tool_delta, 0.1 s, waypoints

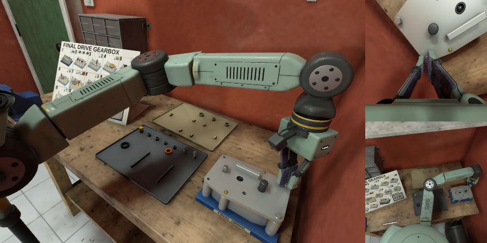R 260 336 289, 7 100 -7, -34 9 94, 6. Base. Camera 432, 2 54 84, 100 -4 0

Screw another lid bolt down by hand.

R500501500500500556494 B500500500
